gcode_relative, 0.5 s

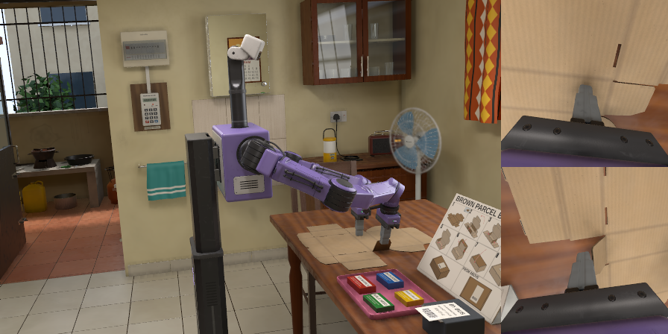R 554 -143 819, -6 20 -98, -7 98 20, 0. L 555 116 770, -4 1 -100, 7 100 1, 0. Base. Camera -240 -1903 1476, 16 97 -18, 98 -17 -6

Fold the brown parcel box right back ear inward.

T1 G91 G1 X0.7 Y50.6 Z-0.9 A10.2 B0.6 C0.0 S0.0
